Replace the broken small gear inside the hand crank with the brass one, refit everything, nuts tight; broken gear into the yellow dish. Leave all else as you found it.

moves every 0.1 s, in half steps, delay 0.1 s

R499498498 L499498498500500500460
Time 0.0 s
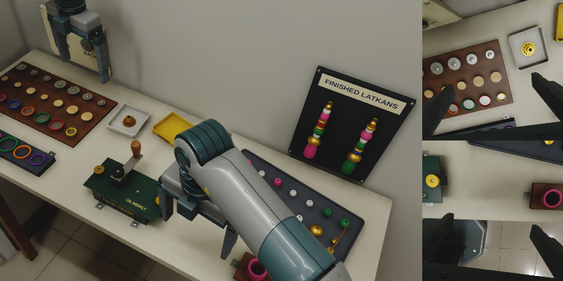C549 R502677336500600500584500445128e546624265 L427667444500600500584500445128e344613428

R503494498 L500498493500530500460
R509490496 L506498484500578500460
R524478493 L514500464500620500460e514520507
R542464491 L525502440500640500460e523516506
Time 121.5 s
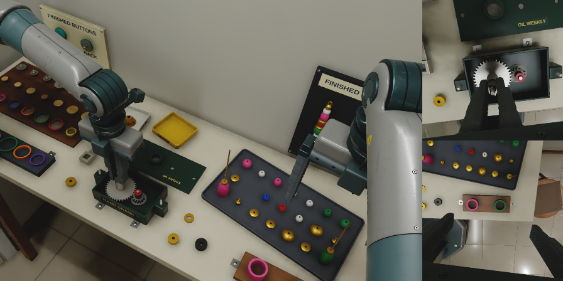C549 R555637325500600500584500445128e538605249 L456692378500600499590500456014e383611419

L497458499e496476491
L497434499
L496422498
L496416498
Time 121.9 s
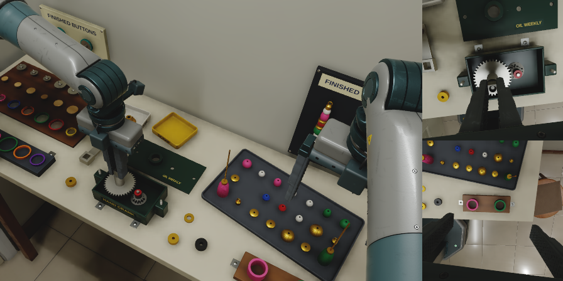C549 R555637325500600500584500445128e538605249 L456686378500600499590500455014e382608417

L497414499
L497416499
L501422502
L522450511
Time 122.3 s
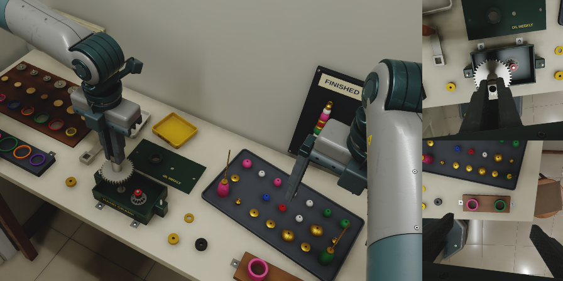C549 R555637325500600500584500445128e538605249 L456673378500600499590500455014e380602415

L547486524e538504484
L573524537
L589550546
L594562550502500499500
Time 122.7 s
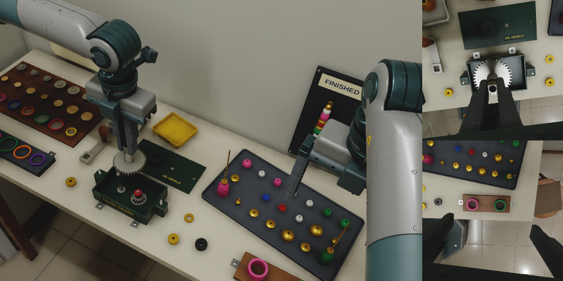C549 R555637325500600500584500445128e538605249 L465670382500600499590500455014e384601412

L593570548
L590574548
L586576545e577566482
L571568537e564556481
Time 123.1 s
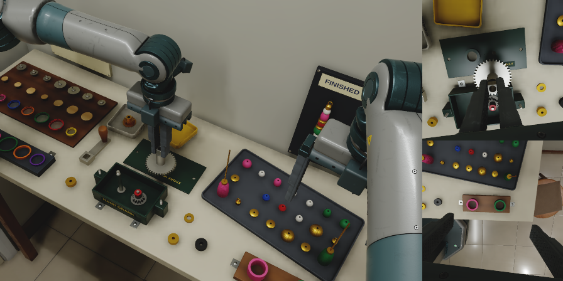C549 R555637325500600500584500445128e538605249 L482682390499600499590500456014e397611411

L551558526e549544484
L526542514
L509530506
L498518501
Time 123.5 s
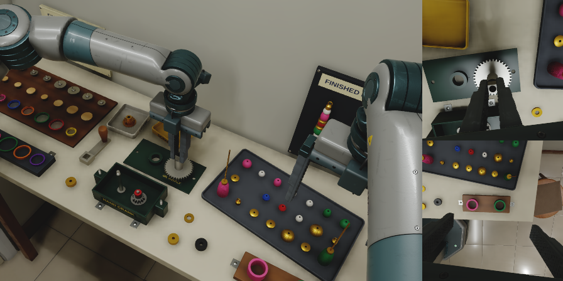C549 R555637325500600500584500445128e538605249 L491693395500600500590500456014e406619408

L497510499
hold
L499502498500500500522
hold
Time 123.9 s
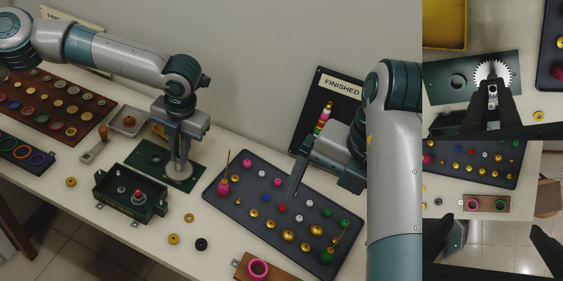C549 R555637325500600500584500445128e538605249 L491695395500600500590500456014e406621409

hold
hold
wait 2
L494484499
L494470499
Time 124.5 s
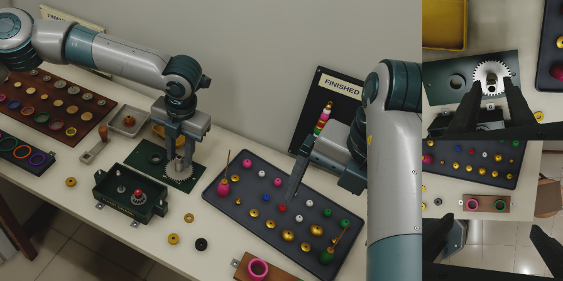C549 R555637325500600500584500445128e538605249 L491695395500600500590500455036e407621409

L497454499
L495448496500500500497
L478452479
L456464457e475468505
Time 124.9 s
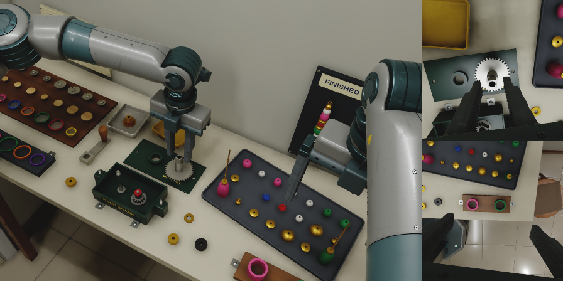C549 R555637325500600500584500445128e538605249 L491689395500600500590500456033e406619408

L431484433e458464514
L413500419
L405518410
L409526412
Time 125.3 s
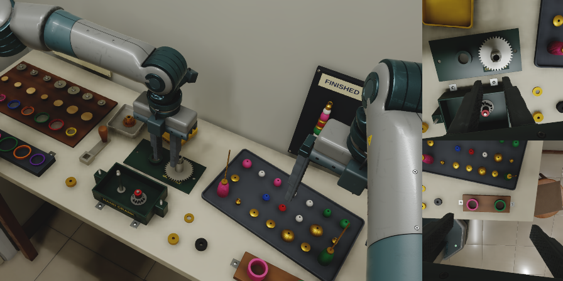C549 R555637325500600500584500445128e538605249 L481685385500600500590500455033e399612410

L428532430
L453530455
L475520478
hold
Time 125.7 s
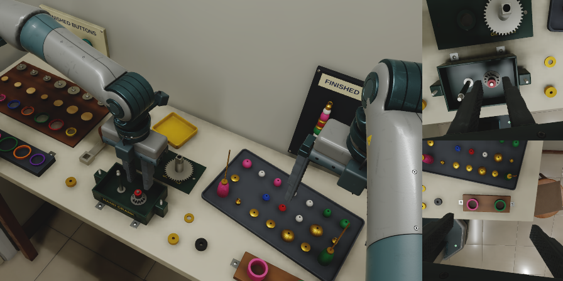C549 R554637325500600500584500445128e538605249 L469690373500600500590500455033e394611412

hold
hold
hold
L499512498e506504498
L499526498
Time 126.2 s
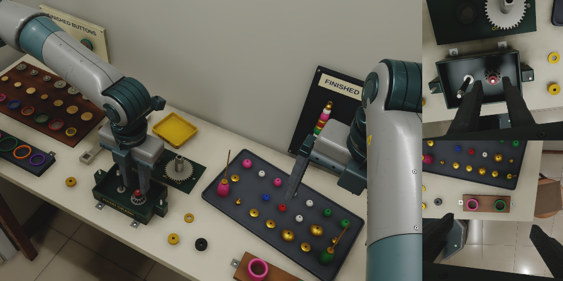C549 R555637325500600500584500445128e538605249 L468691372500600500590500455033e394611413

L499536498
L497536499
L496528498
hold
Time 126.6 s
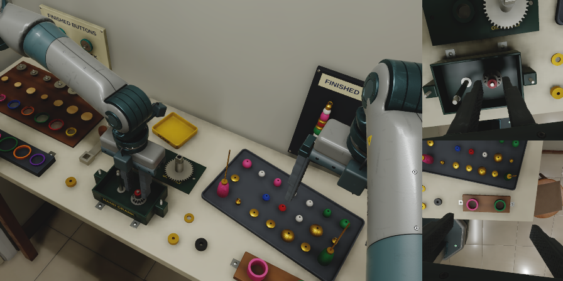C549 R555637325500600500584500445128e538605249 L468697372500600500590500456033e395613413

L497504499
hold
L497498499500500500467
hold
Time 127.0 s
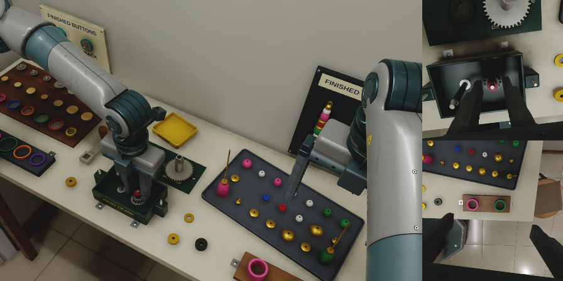C549 R555637325500600500584500445128e538605249 L468699372500600500590500456033e395614413

hold
hold
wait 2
L497488499
L497476499
